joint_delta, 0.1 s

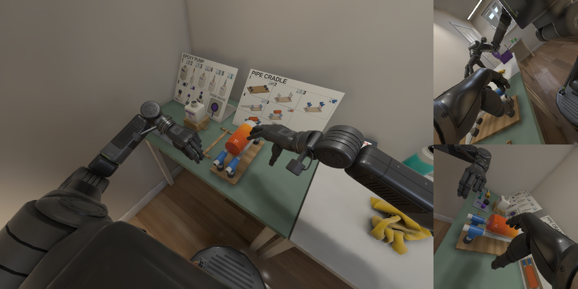R joints 70 32 -71 112 61 -49 17, 446 52 192, 14 29 -95, 44 84 32, 96, tips 15 -9 124, 21 103 125, 4 102 125, -12 103 121, -27 99 105. L joints 17 51 -5 98 121 -95 -78, 350 264 140, -3 -50 -87, 17 85 -50, 32, tips 15 -23 124, 24 -71 125, 6 -71 126, -10 -40 66, -21 -39 59. Torso joints 284. Base. Head 26 46. Camera 87 37 592, 59 30 -75, 43 -90 -2

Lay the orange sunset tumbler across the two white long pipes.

done
